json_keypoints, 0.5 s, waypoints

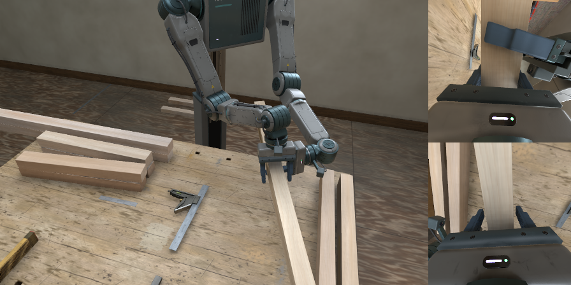R 693 -161 1030, 21 0 -98, -45 -89 -9, 72. L 631 -149 1039, -25 -97 -8, -4 -7 100, 64. Camera 1279 -687 1743, -71 36 -60, 46 89 0
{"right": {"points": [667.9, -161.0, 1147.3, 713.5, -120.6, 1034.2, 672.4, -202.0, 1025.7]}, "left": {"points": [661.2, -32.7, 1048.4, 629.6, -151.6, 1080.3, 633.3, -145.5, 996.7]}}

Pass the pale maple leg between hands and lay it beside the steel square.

{"right": {"points": [666.6, -160.9, 1148.6, 703.0, -137.8, 1033.6, 679.3, -184.9, 1028.8]}, "left": {"points": [659.5, -32.1, 1051.3, 627.6, -150.3, 1079.1, 632.7, -146.0, 1005.7]}}
